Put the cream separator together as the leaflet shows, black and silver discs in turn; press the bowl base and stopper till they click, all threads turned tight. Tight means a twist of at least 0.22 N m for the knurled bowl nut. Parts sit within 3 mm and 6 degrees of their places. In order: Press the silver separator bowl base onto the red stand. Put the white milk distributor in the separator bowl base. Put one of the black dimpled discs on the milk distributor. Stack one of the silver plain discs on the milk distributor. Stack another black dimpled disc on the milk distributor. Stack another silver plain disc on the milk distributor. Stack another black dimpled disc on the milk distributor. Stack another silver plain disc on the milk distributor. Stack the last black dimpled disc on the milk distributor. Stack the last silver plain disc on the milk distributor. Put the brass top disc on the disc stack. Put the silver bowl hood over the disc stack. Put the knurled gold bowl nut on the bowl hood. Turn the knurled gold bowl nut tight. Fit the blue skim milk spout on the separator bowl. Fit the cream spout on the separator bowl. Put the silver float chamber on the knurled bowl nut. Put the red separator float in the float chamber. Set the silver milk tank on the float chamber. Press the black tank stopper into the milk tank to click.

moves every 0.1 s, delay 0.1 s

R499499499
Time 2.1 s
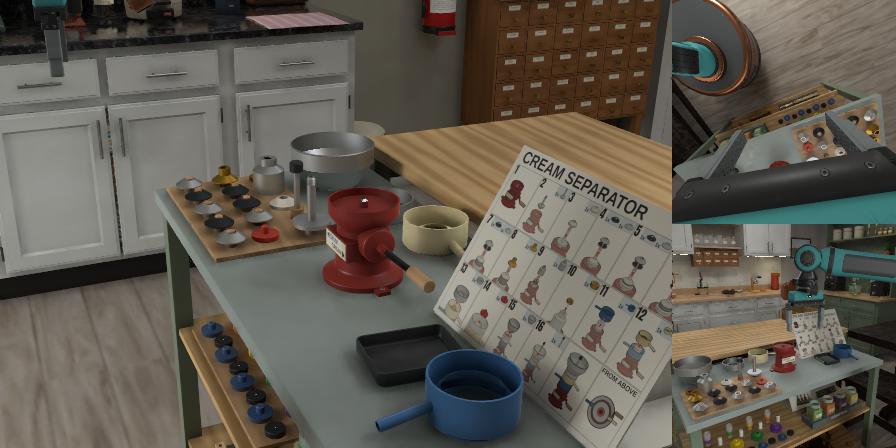C523 R389574585500600500478500597110

B504503500
B513509500
B526518500
B538527501
B546534501
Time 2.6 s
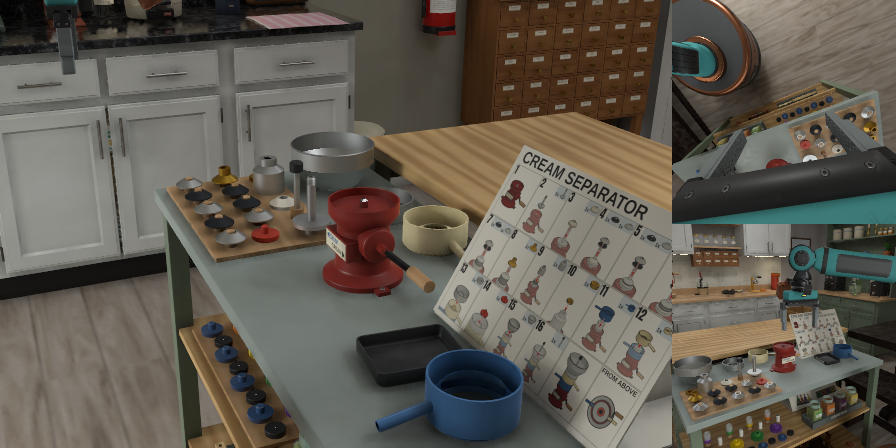C523 R394574590500600500478500597110

B550537501
B550536501
R499498498 B546533501
B537527501
B526519500
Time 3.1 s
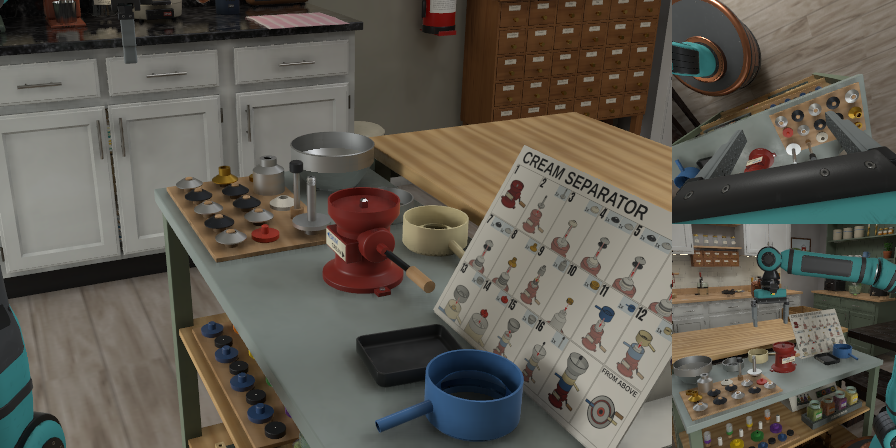C523 R413575613500600500477500597110

B513509500
hold
hold
hold
hold
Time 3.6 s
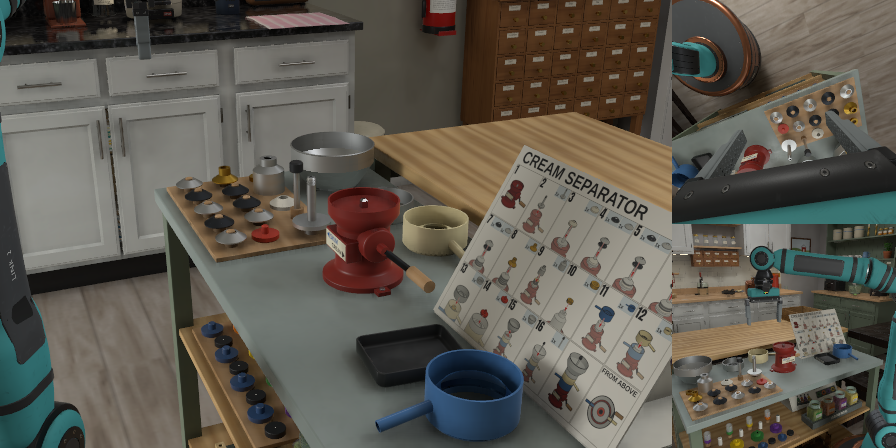C523 R417574617500600500477500597110

hold
hold
R512506500500499500500
R525515501500496500460
R542526503500490500460
R550532504500484500460
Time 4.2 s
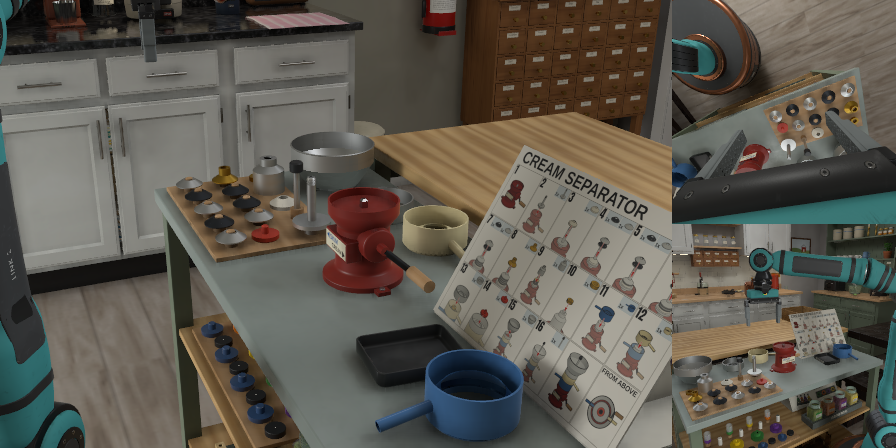C523 R421576618500600500476500597107

R555535504500480500460
R557536504501478499500
R557536504501477499500
R557537504501477499500
R557537504500477499500
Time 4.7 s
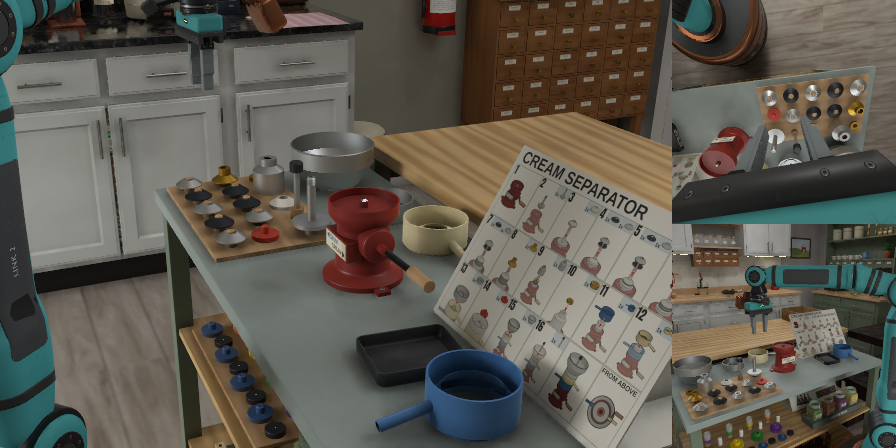C523 R441590620499600500453500588045

R557537504500477499500
R556538504501476499500
R555539504501476499500
R555540504501477499500
R554540504500478499500
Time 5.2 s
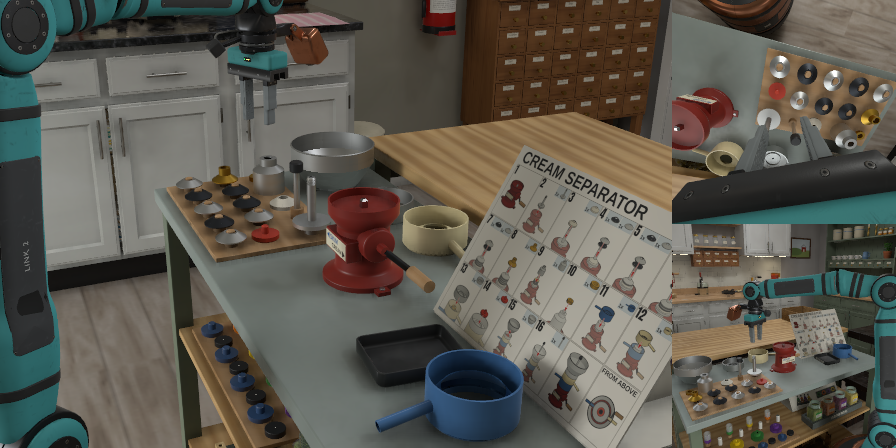C523 R469609622499600500423500563045

R549539504500482499500
R542537503500487500500
R527531502
R515523500
R504513500
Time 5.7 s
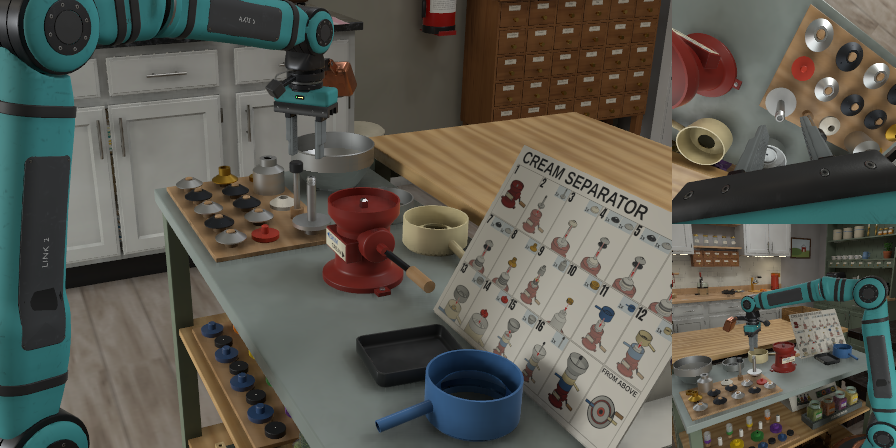C523 R489626623499600500409499542045

hold
hold
hold
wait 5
R499497498
hold
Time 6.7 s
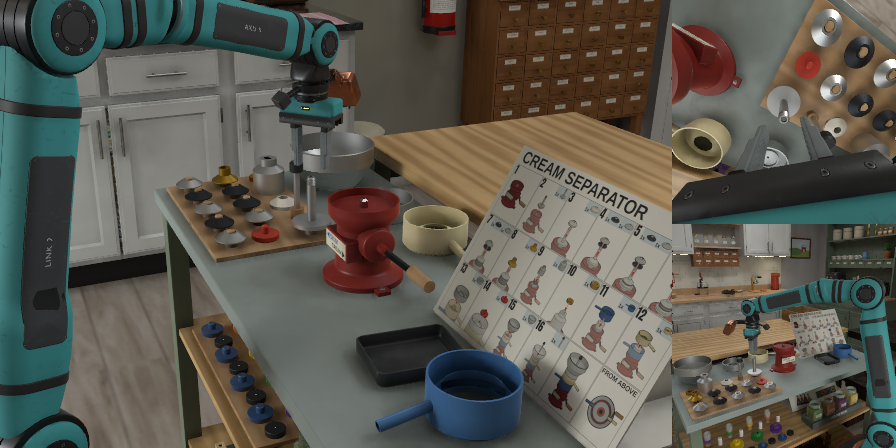C523 R490630624499600500409500542045

hold
hold
hold
R498511498
R498523497
R498537497
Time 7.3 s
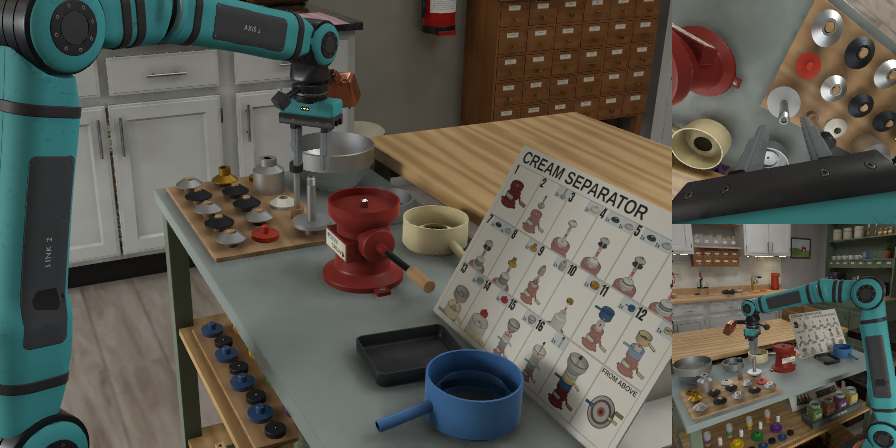C523 R490631623499600500409500542045

R499540498
R499537499
R499528499
R499516499
hold
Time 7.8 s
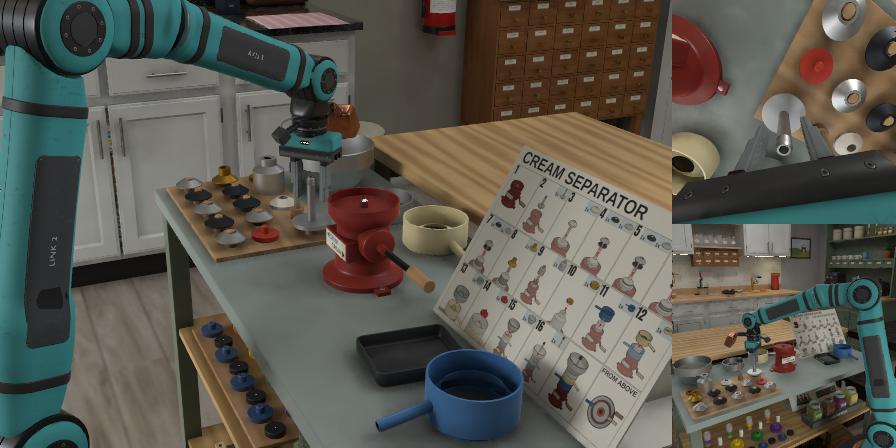C523 R490647623499600500409500542045

hold
R500498499501500499460
R500498499500500499460
R500498499500500500461
hold
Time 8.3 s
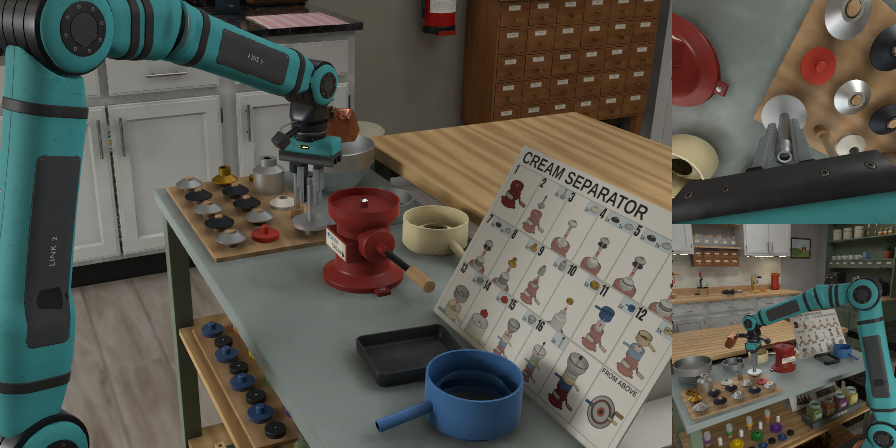C523 R490648623500600500409500542018

hold
hold
R499490499
R499480499
R499463499
R500450498
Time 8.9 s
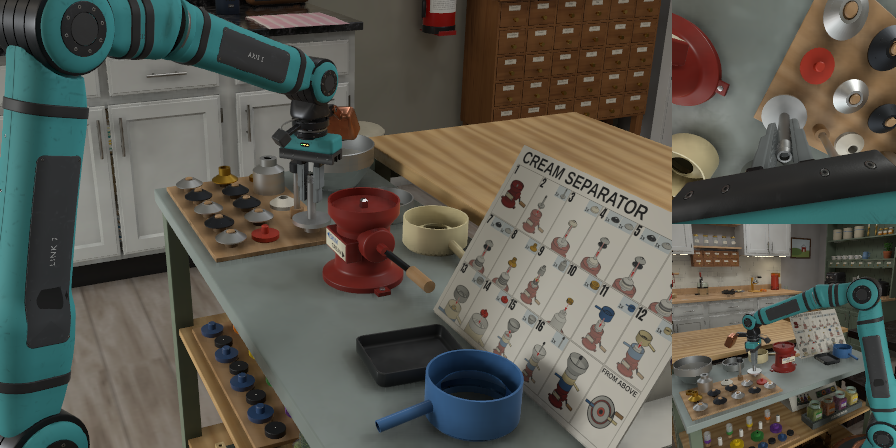C523 R490646623500600500409500542018

R502441494
R506439488
R511443477
R517448468
R521457459
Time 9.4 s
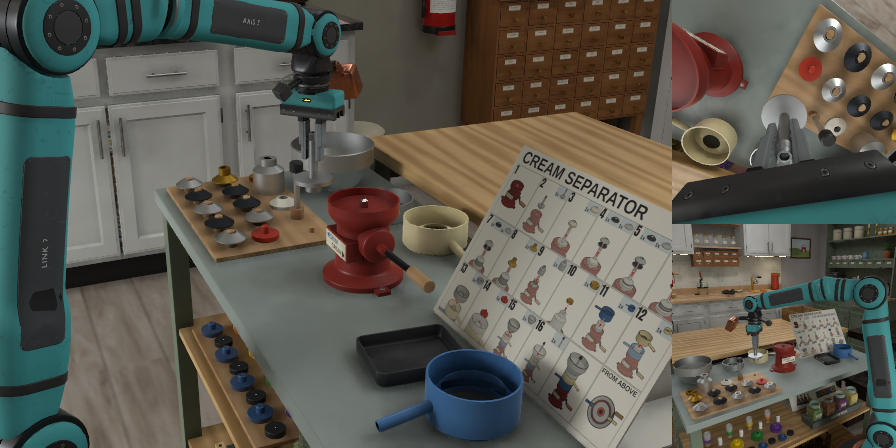C523 R491623620500600500409500542018

R524463454
R526471450
R528478448
R529486445
R529492445
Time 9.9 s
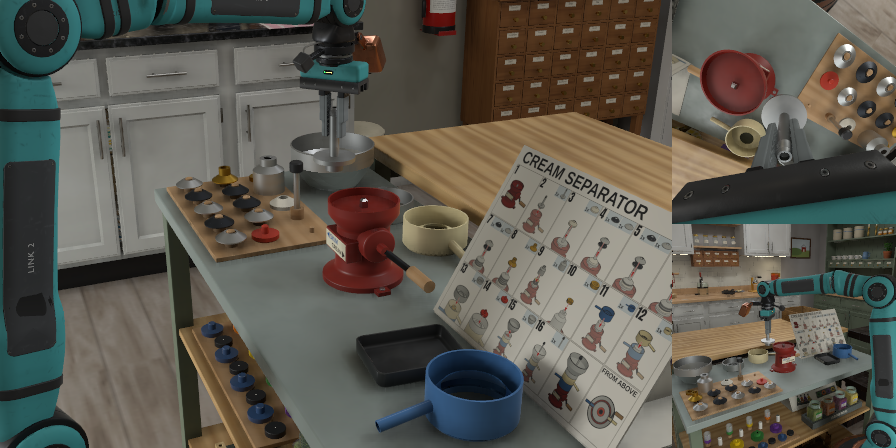C523 R502608600499600500409499542018

R527500450
R522506458
R514512472
R507514485
R502511495
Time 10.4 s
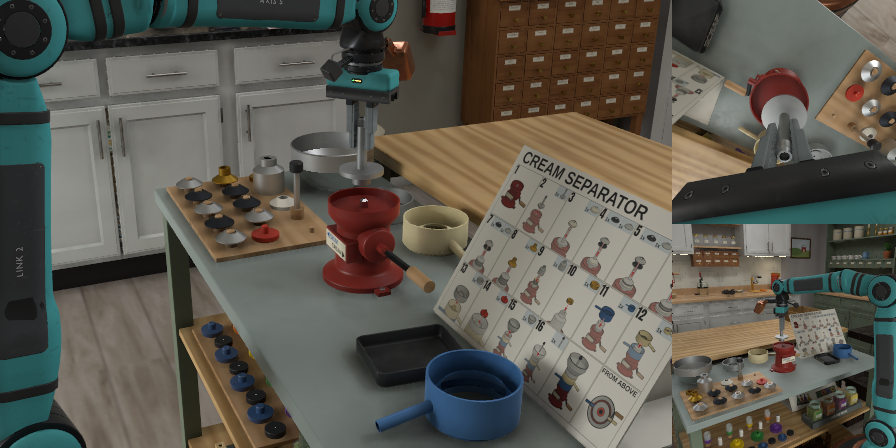C523 R512608581499600500409499542018

hold
R499500499
hold
hold
hold
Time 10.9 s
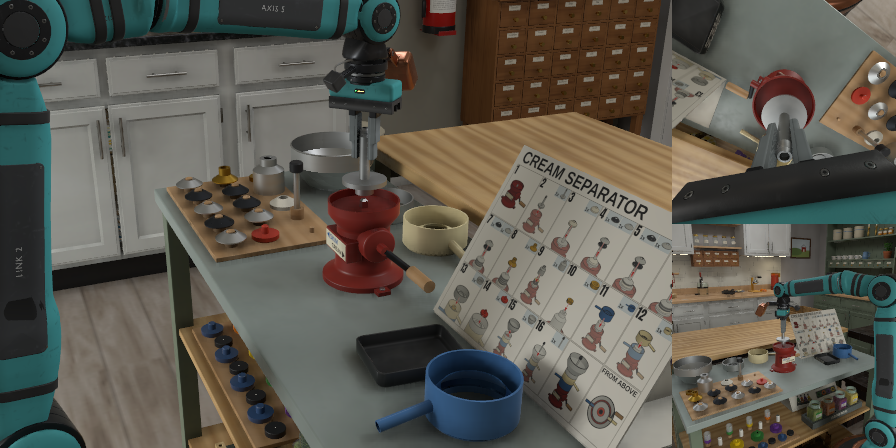C523 R513611579499600500409500542018

hold
R499503498
R498508497
R498512496
R498513497
R499512498
